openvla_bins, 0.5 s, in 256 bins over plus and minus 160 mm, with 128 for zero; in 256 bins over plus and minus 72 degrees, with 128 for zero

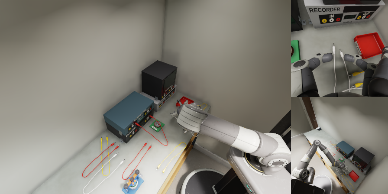R 274 123 1267, -23 13 96, 84 -47 26, 30, tips 0 -31 157, 30 125 157, 0 22 160, -30 125 157. Base. Camera 1017, -1 -75 -67

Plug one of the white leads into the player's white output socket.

110 143 133 132 137 141 21 128 133 126 128 126 129 128 123 126 128 126 130 128 128 128
